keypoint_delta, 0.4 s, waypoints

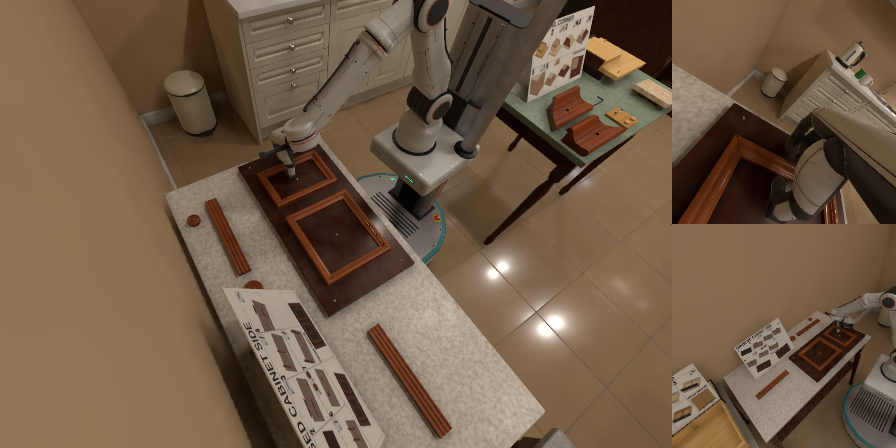R -124 847 742, 1 100 0, -44 1 90, 33, tips 24 27 154, 23 100 157, 9 62 102, -14 57 87, -30 56 81. Base. Camera 873, 6 86 51, 100 -7 0

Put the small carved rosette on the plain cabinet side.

R500496500497499505502499496t500505500i500500500m500500502r500500505l500500503 B500500500
